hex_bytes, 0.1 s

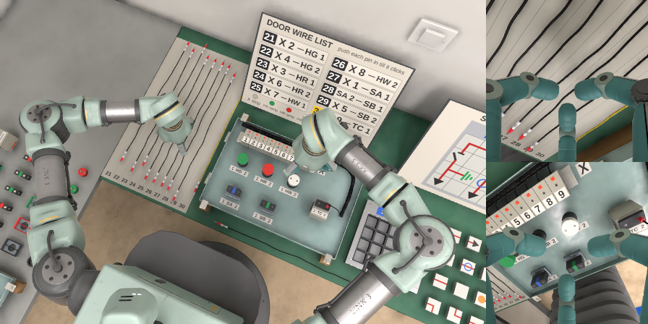R 158 1001 280, 0 100 0, 11 0 -99, 44, tips 0 -30 132, 26 15 132, -26 15 133. L -196 1154 395, -1 100 0, 66 0 75, 18, tips 0 17 132, 15 -9 133, -15 -8 132. Base. Camera 1196, 0 96 27, 100 0 0

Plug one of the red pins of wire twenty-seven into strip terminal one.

800800800800800800B0580080080080080080080080080080080784B7F380A8E4DF2800800800800800800800800800800800800
